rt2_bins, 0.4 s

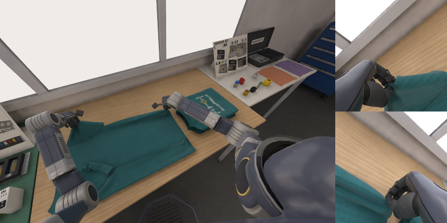R 623 -187 854, 10 0 -100, 99 -3 10, 0, tips 15 50 119, 20 58 126, 3 55 124, -12 50 122, -28 52 109. L 623 320 900, 8 2 -100, -98 -16 -8, 0, tips 12 -50 119, 24 -57 126, 4 -61 127, -13 -51 122, -28 -53 109. Base. Camera 108 -25 1454, 62 -21 -76, -32 -95 0

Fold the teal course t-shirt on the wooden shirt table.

0 121 127 134 127 123 132 255 128 128 128 128 128 128 128 128 128 128 128 128 128 128 128 107 125 150 129 124 128 255 128 128 128 128 128 128 128 128 128 128 128 128 128 128 128 128 128 128
